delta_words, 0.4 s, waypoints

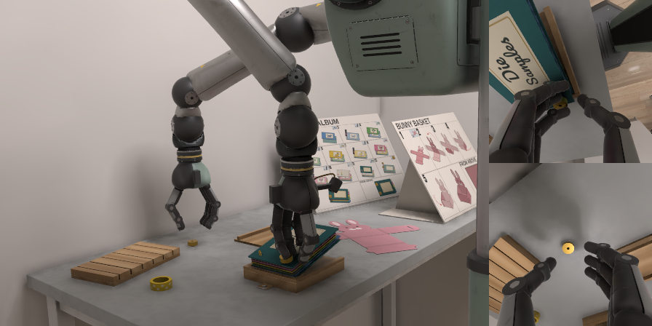R -136 316 1258, 1 100 0, 92 0 38, 44, tips 0 -32 145, 23 30 147, 0 30 146, -23 30 146. L 86 306 958, -1 100 6, 39 6 -92, 23, tips 0 20 144, 23 -11 143, 0 -21 146, -23 -6 141. Base. Camera 376, -1 14 99, 100 4 0

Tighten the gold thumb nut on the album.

R down 1 away 1 tipaway 0 open 1t500500500i500500500m500500501r500500501 L left 13 down 5 away 2 tipnear 3 ccw 20 tipright 1 open 10t500505501i500474505m500494500r500464507 B500500500
